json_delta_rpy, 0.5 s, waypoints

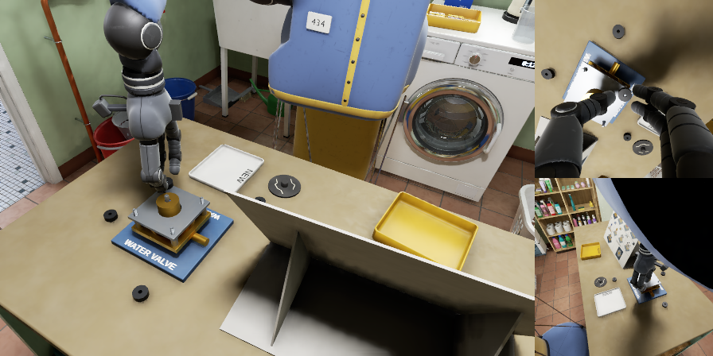R 679 -194 107, 0 -1 -100, -93 -37 1, 26, tips 0 -25 177, 15 23 178, -15 23 178. Camera 1090 161 552, -71 -25 -66, -36 93 3

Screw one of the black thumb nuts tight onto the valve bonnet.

{"arm": {"position": {"x": -2.3, "y": 2.2, "z": 0.1}, "rotation": {"roll": 0.2, "pitch": 0.1, "yaw": 56.7}, "thumb": {"thumb_x": 0.0, "thumb_y": 0.1, "thumb_z": 0.1}, "index": {"index_x": 0.0, "index_y": 0.1, "index_z": -0.1}, "middle": {"middle_x": 0.0, "middle_y": 0.1, "middle_z": -0.1}}}
